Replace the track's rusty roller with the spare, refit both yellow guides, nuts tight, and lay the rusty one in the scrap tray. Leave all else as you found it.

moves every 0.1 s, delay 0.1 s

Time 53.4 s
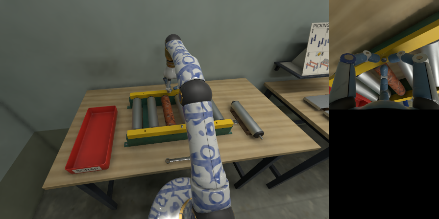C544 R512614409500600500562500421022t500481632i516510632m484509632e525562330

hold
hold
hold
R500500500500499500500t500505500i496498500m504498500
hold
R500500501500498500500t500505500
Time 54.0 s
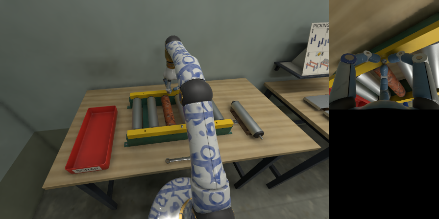C544 R512614409500600500563500422016t500484632i514508632m486508632e525561329

R500499501500496500500t500504500i496498500m504498500
R500499500500489500500t500504500i496498500m504498500
R500500499500478500500t500504500i496497500m500500501
R501500500500463501500t500504500i496497500m499501500e508499501
R501501500500451501500t500503498i496497497m505497497
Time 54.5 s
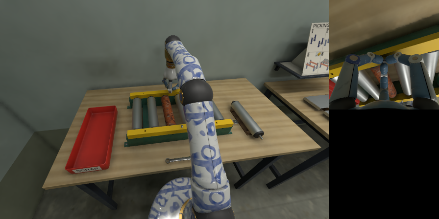C544 R512614409500600500585500448009t500489633i510507633m488507633e526561330

R501501500500446500500m506497496
R500501500500444500500t500503497i496497496
R500501500500444500500t500504497i495497496
R501501500500444500500t500505496i494497495m506496496
R501501500499444501500
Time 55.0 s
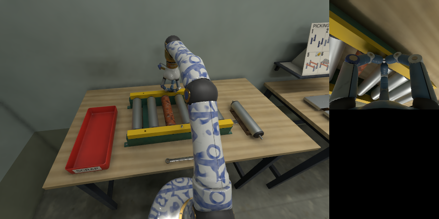C544 R512614409500600501589499546008t500488633i510506632m489507632e529561330

R501501500499444501500t500506496i493496495m507495496
R500501501500444500500i492496494m507494495
R500501501500445500500t500507496i491496494e509504502
R500501500500445501500t500508495i490496493m507493494
R501501500499444501500
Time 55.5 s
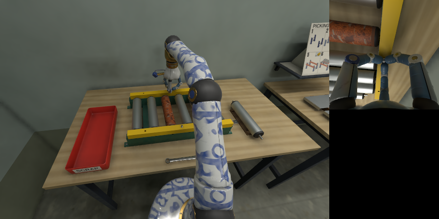C544 R512614409500600500504500600008t500488632i510505632m490507632e533562331

R501501501499444500500t500509494i489495492m509492493
R500501501500445500500
R500501501500445501500t500510493i488494491m510492492
R500501501500444501500i487494490m510491492
R500501501500444500500t500511492i486494489m511491491
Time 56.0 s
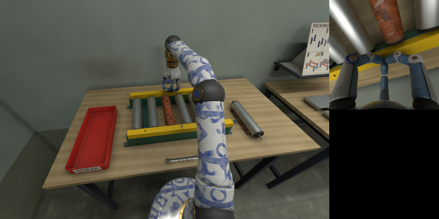C544 R512614409500600500416500554008t500488632i511505632m490507632e536564333

R500501501500444500500
R500501501500444500500t500512491i485493487m512490489
R500501501500444500500
R500501501500445500500i484492486m513489488
R500501501500445500500t500513490i483492486m513488488e507506504
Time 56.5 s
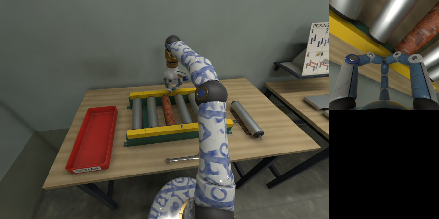C544 R512614409500600500411500454008t500488632i511505632m490507632e538565333

R500501501500444500500
R500501501499448501500
R500501501499468500500
R500501501500489500500
hold
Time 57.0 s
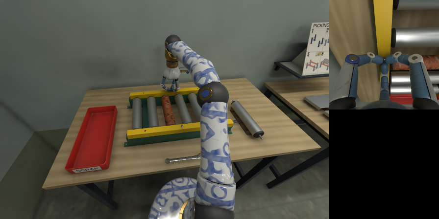C544 R512614409500600500463500407008t500489632i511505632m490507632e540567335

R500501501500500500500
hold
hold
R500500500500500500500
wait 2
Ri483492485m513487488
Rt500511491i485493488m511488490
R500501501500501500500t500505496i493497495m505495496
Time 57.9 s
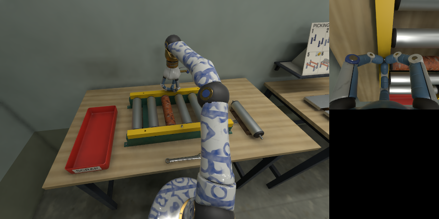C544 R512614409500600500464500407008t500489632i511505632m490507632e540567335

R500501501500502500500t500499500i500501500m500501500
R500501501500503500500i501501500m499501500
R500501500500503500500t500497500i502501500m498501500
R500501500500510500500t500497500i503501500m497501500
R500501500500520500500t500495500i505502500m495502500
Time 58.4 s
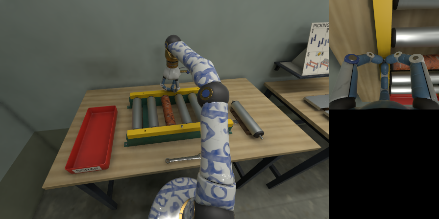C544 R512614409500600500456500410012t500486632i512506632m489508632e540567335

R500500500500534500500i503502500
R500500500500547500500
R500499500500554499500
R500499500500555499500m499500500
R500500500500555500500i501501500
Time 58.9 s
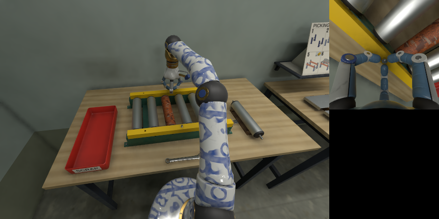C544 R512614409500600500403500474019t500483632i515508632m485510632e538565333

R500500500500556500500
R500499500500556500500
R500500499500556500500
R501500499500555500500e499498499
R500500500500555499500
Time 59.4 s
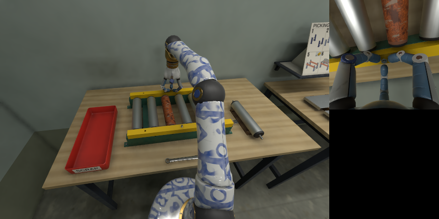C544 R512614409500600500429500571020t500482632i516509632m484509632e535563332

R500500501500556499500
R500500500500556500500
R500499500500556500500
R500499500500555500500
R500500500500555499500
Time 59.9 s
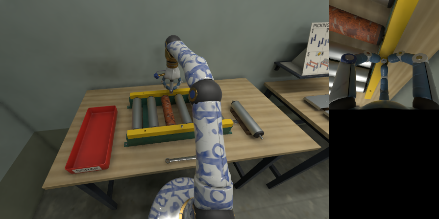C544 R512614409500600500526500597020t500482632i516509632m484509632e532563331

R501500500500556499500
R500500500501556500500
R500500500501556500500
R500500499500555500500
R500500500500555500500
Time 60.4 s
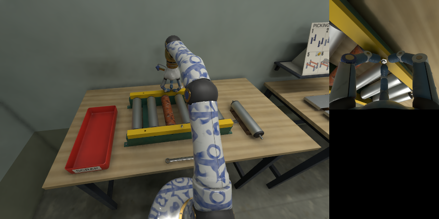C544 R512614409500600500597500526020t500482632i516509632m484509632e529562330

R500499500500556499500
R500499500500556499500e497500499
R500500500500555500500
R501500500500554500500
R500500500500537499500
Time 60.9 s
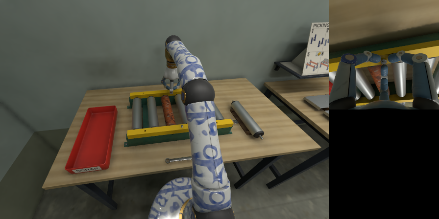C544 R512614409500600500571500430020t500482632i516509632m484509632e526562330

R500500500500515499500
hold
hold
R500500500500498500500t500501500i499500500m501499500
Rt500505500i496498500m504497500
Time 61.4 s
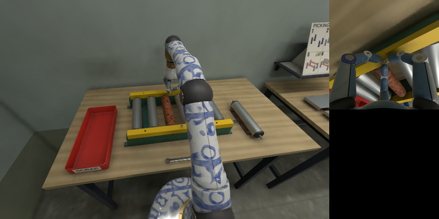C544 R512614409500600500562500421020t500482632i516509632m484509632e525562330

R500500500500498500500
R500499500500496500500t500504500i496498500m504498500
R500499500500488500500t500504500i496498500m504498500
R500500500500478501500t500504500i496498500m500501500
R500500500500464501500t500499500i496498500m499500500
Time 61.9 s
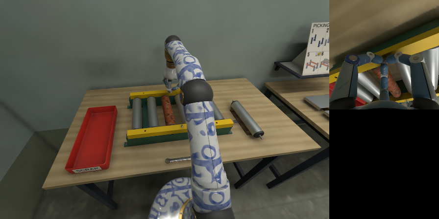C544 R512614409500600500576500435009t500489633i511507633m488507633e526562330

R500500500500451500500t500501498i497498498m504498497
R500500499500445500500t500506495i493495493m511494493
R500500499500444501500t500504498i497497497m507497497
R500500500500444501500
R500500500500445500500t500504498i495498497
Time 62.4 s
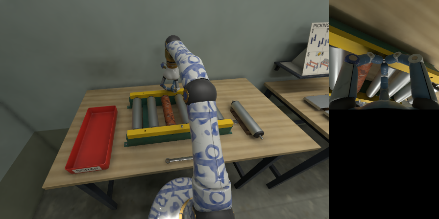C544 R512614409500600500596500527008t500488632i510505632m490507632e529562330

R500501500500445500500
R500501500500444501500m504496497
R501501501499444501500
R501501501499444500500e509505503
R500501500500445500500
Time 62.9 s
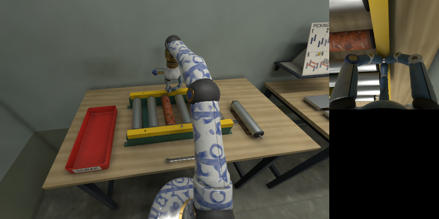C544 R512614409500600500525500597008t500488632i510505632m489506632e532562331

R500501500500445501500
R500501500500444500500t500505496i494498496m505496496
R501501501500444500500
R501501501499444500500t500506496i493497495m506495495
R501501501499445500500
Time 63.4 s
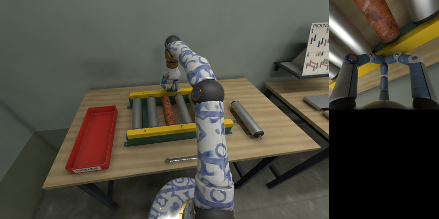C544 R512614409500600500436500577008t500488632i510505632m490506632e535563332

R500501501500445501500t500507496i491496494m507494495
R500501501500444501500
R500501501500444500500t500508495i489496493m508493494
R500501501500444500500t500509494i489495492m509493493
R500501501500444500500i488495491m509492493e507506504
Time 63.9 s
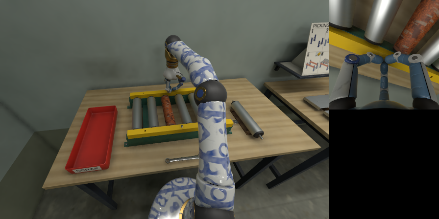C544 R512614409500600500404500473008t500488632i511505632m490506632e538565333

R500501501500445500500t500510493i487494490m510492492
R500501501500445500500
R500501501500448500500t500510493i486493489m511490491
R500501501500467500500
Rt500511492i485492488m512489490
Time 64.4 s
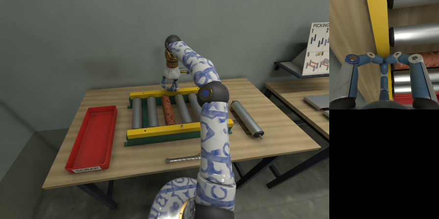C544 R512613409500600501462501408008t500489632i511506632m490506632e540566335

Ri484492487m513489489
Rt500512491i483492486m514489488
R500500500500500500500
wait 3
R500501501500501500500t500511492i485493488m512490490
R500501501499502500500t500505497i493497495m505495496
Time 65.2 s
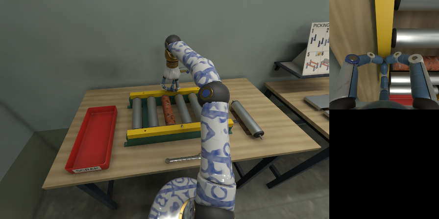C544 R512613409500600501463501407008t500489632i511506632m490506632e540566334

R500501501499503500500t500499500i500500501m500500501
R500501500500504500500i501501500m499500500
R500501500500511500500t500497500i502501500m498501500
R500502501500522500500t500497500i503502500m497501500
R500501501500537500500t500495500i504502500m495502500
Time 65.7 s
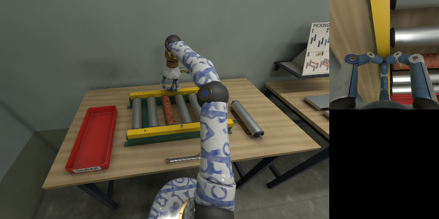C544 R512614409500600500451500413011t500487632i512506632m489507632e539567335

R500500500500549500500i504502500m496502500
R500500499500555500500i503502500
R500499499500556499500i501501500
R500499500500555499500
R500500500500555500500
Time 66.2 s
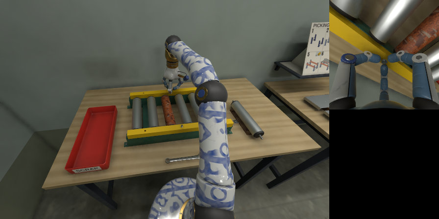C544 R512614409500600500401500489020t500483632i516509632m485509632e537564333

R500500500500556500500
R500500500500556500500
R500500500500555500500e497499499
R501500500500556499500
R500500500500556499500
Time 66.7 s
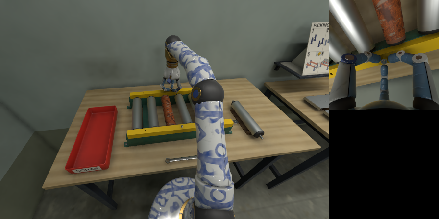C544 R512614409500600500432500574020t500483632i516509632m484509632e535563332

R499499500500555500500t500499501
R501499500500555500500
R501500500500556500500
R500500500500556499500
R500500500500555499500
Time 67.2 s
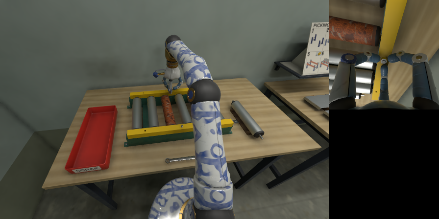C544 R512614409500600500540500592020t500482633i516509632m484509632e530562331

R500500500501555500500
R500500500501556500500e498497497
R500499499500556499500
R500500500500556499500
R500499500500556500500
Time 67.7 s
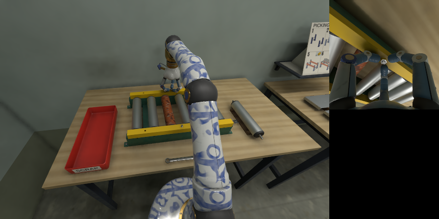C544 R512614409500600500599500512020t500482633i516509632m484509632e528562330

R501499500500555500500
R500500500500555499500
R500500500500552499500
R500500500500532500500
R500500500500512500500
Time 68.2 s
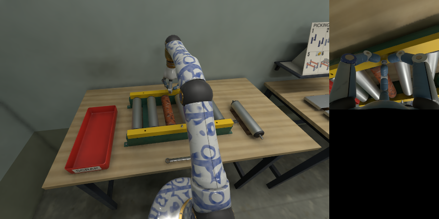C544 R512614409500600500565500424020t500482633i516509632m484509632e525562330

hold
hold
R500500500500498500500t500503500i498499501m502499501
Rt500505500i496498501m504498501
R500499500500498500500t500505500i496498500m504497500
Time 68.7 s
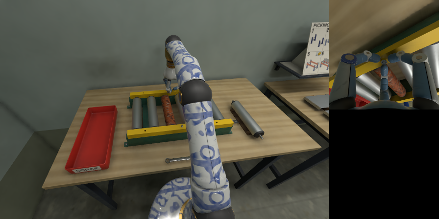C544 R512614409500600500562500422019t500483633i515508633m485509633e525562330

R500499499500496500500t500505500i495497500m505497500
R500500499500488500500t500505500i495497500m502498500
R500500500500478500500t500500499i495497500m500500499
R500500500500463500500t500504497i494497495m507496495
R500500500500451501500t500509493i488493489m514493489
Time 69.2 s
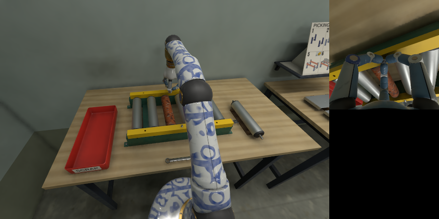C544 R512614409500600500580500440010t500487633i510506634m487507633e525562330

R500500500500446501500t500513491i484490484m518490485
R500500500500445500500
R500500500500444500500t500512491i484491486m516490486e510500502
R500500500500444501500
R501500500500444501500
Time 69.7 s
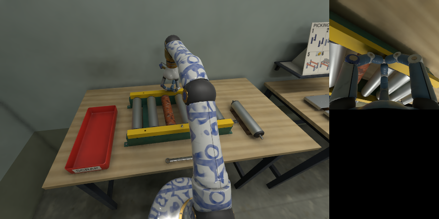C544 R512614409500600500593500537008t500488632i510505632m489507632e530562330

R501500500500445500500
R501500500500445500500
R500500500499444501500
R500500501499444501500
R501500501500445500500
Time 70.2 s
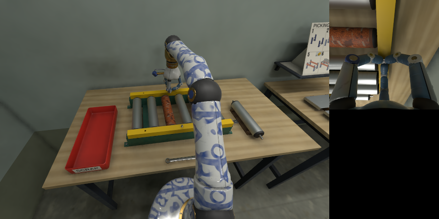C544 R512614409500600500514500599008t500488632i510505632m490506632e532563331

R501500500500445500500
R501500501500444500500
R500500501500444501500
R500500501500444501500
R500500501500444500500
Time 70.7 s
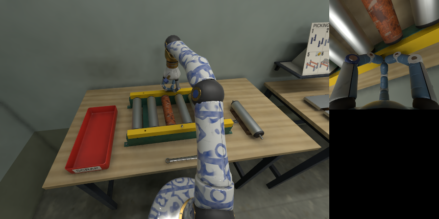C544 R512614409500600500422500562008t500488632i510505632m490506632e535563332

R500500501500445500500
R500500501500445500500
R500500501500444500500e508506504
R500500501500444500500
R500500501500444501500i483492485m515489487
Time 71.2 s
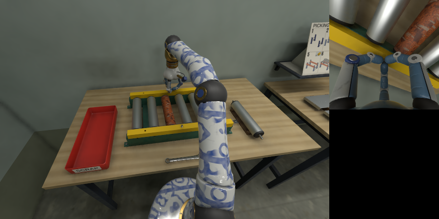C544 R512614409500600500404500473008t500488632i510505632m490506632e538565333

R500500501500444501500
R500500501500448500500
R500500501500468500500
R499500501500489500500
hold
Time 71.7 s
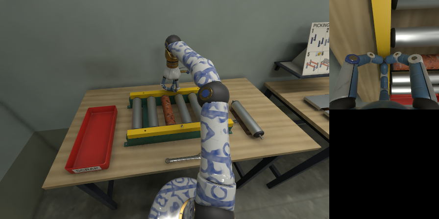C544 R512614409500600500463500407008t500489632i510506632m490507632e540567335

hold
R500500500500500500500
hold
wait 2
R500500500500501500500t500507495i489494492m509493493
R499500501500502500500t500501499i498499499m502499499
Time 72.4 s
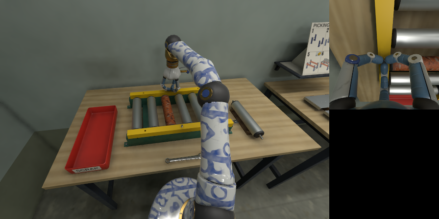C544 R512614409500600500463500407008t500489632i510505632m490507632e540566334

R499500501500503500500t500499500i501500500m499500500
R500501501500504500500t500498500i501501500m498501500
R500501500500511500500t500497500i501501499m498501500
R500500500500522500500t500497500i501501499m498501500
R500500500500537500500t500496500i504503500m496502500
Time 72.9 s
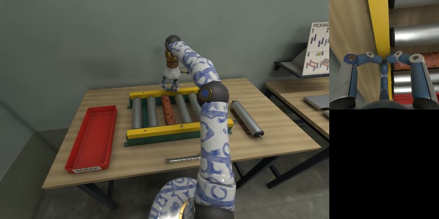C544 R512614409500600500446500416013t500486632i513507633m488508633e540566334

R500500500500549500500i504503500
R500500500500554499500m498501500
R500500500500556499500t500499500i501501500m499500500
R500499500500556500500
R500499499500555500500
